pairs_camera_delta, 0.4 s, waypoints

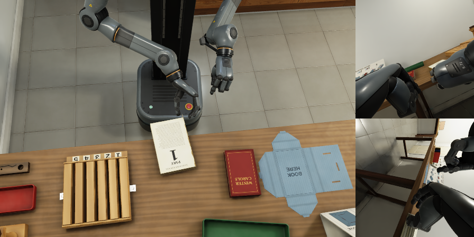R 27 -20 1216, -16 97 16, 99 17 -1, 30, tips 17 23 124, 26 70 124, 6 70 124, -15 70 121. L 141 -107 1206, -25 80 55, -19 -59 78, 0, tips 24 -44 80, 23 -47 124, 6 -44 75, -13 -40 67. Base. Camera 1975, 5 -41 -91

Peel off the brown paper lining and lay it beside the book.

R: position x=+0 y=+0 z=+0 grip=-12 thumb thumb_x=+0 thumb_y=+7 thumb_z=+0 index index_x=+0 index_y=-6 index_z=+0 middle middle_x=+0 middle_y=-8 middle_z=+0 ring ring_x=+0 ring_y=-8 ring_z=+0 | L: position x=+0 y=+0 z=+0 thumb thumb_x=-1 thumb_y=+0 thumb_z=+0 index index_x=+0 index_y=+1 index_z=+0 middle middle_x=+0 middle_y=+0 middle_z=+0 ring ring_x=+0 ring_y=+0 ring_z=+0
